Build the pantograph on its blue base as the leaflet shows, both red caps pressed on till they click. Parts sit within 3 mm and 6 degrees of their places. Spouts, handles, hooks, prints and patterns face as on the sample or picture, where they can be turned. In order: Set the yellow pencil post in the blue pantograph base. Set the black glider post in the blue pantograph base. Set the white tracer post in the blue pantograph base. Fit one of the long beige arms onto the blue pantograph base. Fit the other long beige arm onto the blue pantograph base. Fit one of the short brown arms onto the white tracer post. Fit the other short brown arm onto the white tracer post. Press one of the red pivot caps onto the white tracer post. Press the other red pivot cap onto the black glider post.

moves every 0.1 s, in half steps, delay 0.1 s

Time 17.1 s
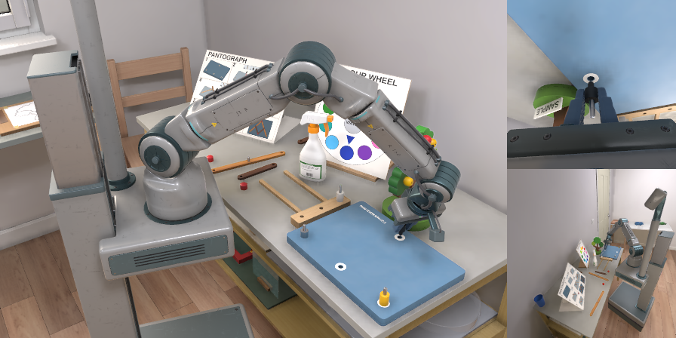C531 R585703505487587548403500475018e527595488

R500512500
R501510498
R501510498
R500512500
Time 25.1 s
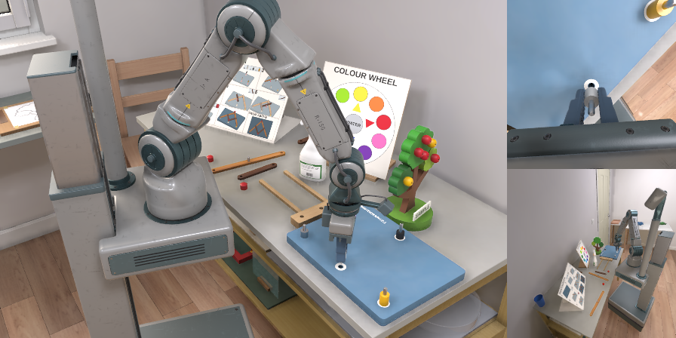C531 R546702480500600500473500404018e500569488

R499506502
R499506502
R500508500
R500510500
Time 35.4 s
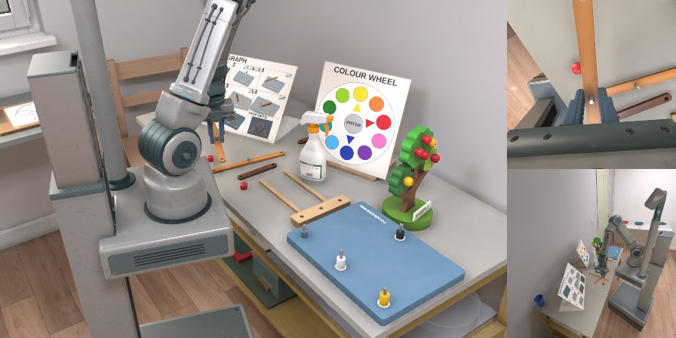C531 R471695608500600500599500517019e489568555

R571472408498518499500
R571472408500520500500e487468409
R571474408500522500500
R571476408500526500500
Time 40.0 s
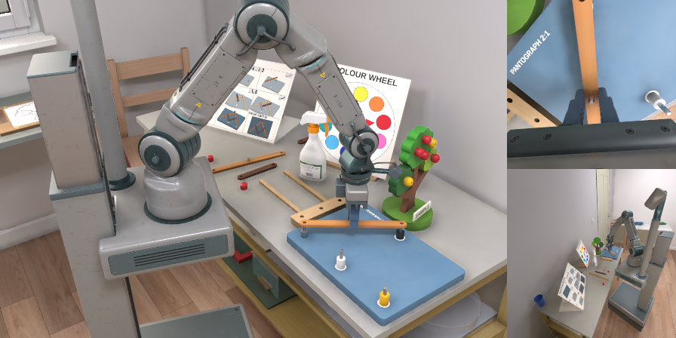C531 R557701507500600500493500400019e506570498

R500510500
R500510500
R500510500
R500512500
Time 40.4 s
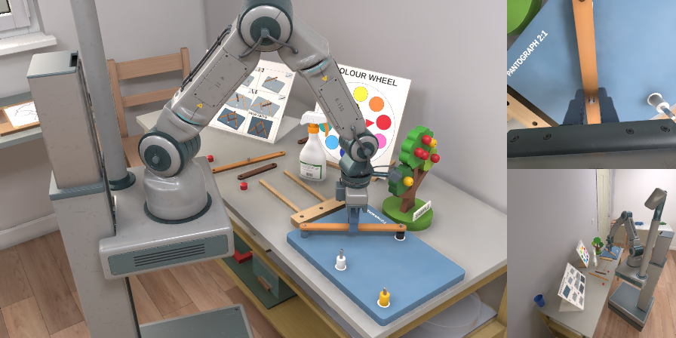C531 R557703506500600500492500400019e508571498

R500512500
R500510500
hold
hold
R500500500
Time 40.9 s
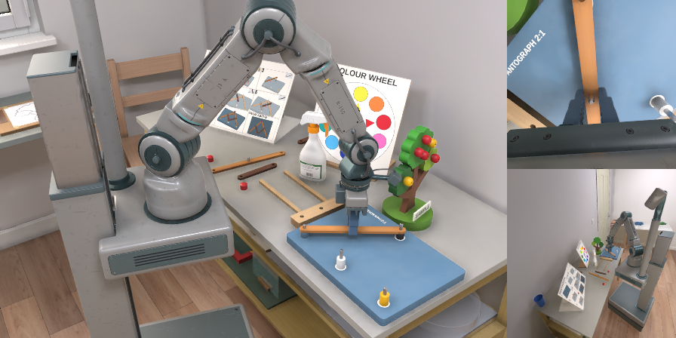C531 R557705507500600499492499400019e510572498

hold
hold
hold
R500500500500500500520
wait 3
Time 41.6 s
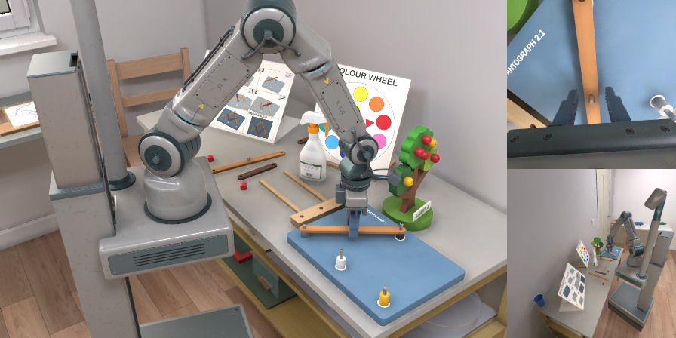C531 R557705507500600500492499400039e509572498

R500494500
R500478500
R494464505
R481462515500498500500
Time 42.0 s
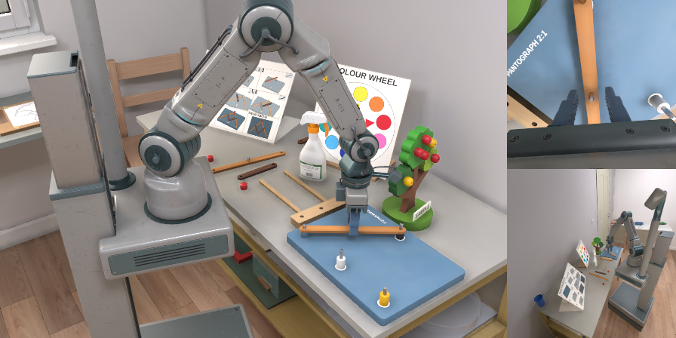C531 R557702507500600499493499400039e508571498

R465468534500494500500
R447474560500490500500
R437480581500488500500
R435490594500488500500
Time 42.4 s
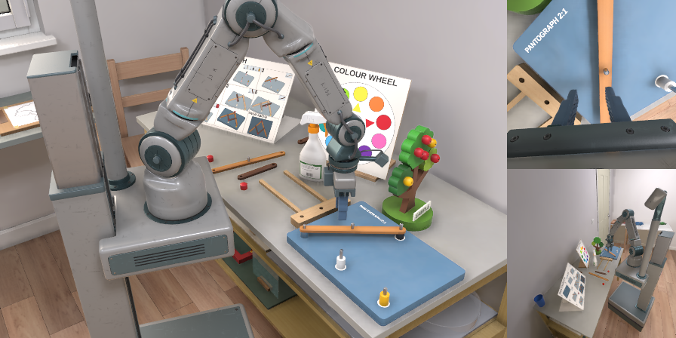C531 R549696515500600500497500400039e501566502

R436500598500486500500
R439506601502486501500
R441508603501486502500
R441510602499486502500
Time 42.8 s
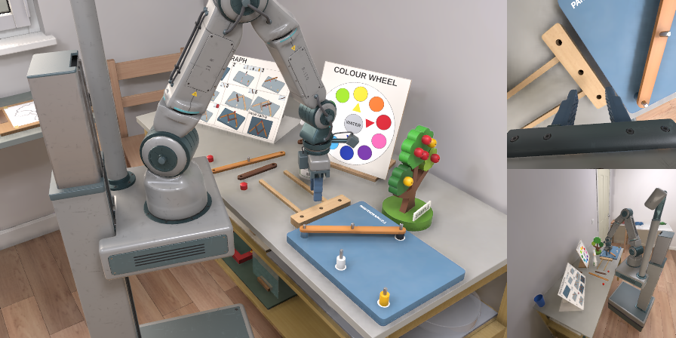C531 R536696535500600500507500400039e496562513

R439510601500486500500
R439508601500486500500e495502553
R439508601502486501500
R441508602502486501500
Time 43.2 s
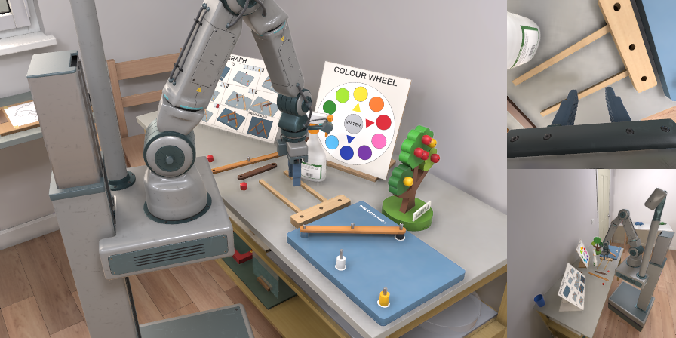C531 R523698556500600499517499401039e494561525

R439508601502486501500
R439510601500486500500
R441512602500486500500
R441512602500486500500
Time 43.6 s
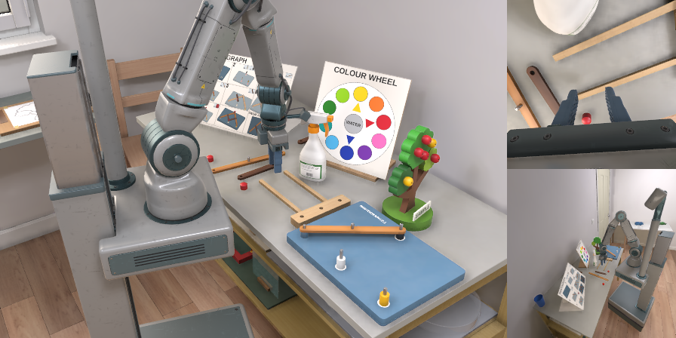C531 R511699577500600499526499404039e493563537

R444512600502488501500
R446514599502488501500
R450514592502488501500
R457512577500488500500e500524550
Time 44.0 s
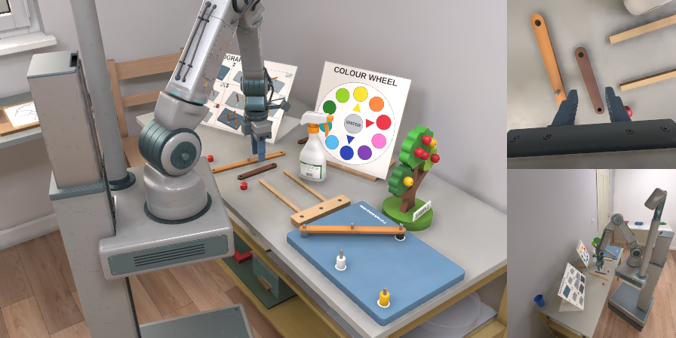C531 R500702597500600499535499406039e490567551

R467510557500492500500e501520538
R479508537
R487506523502498501500
R493502510
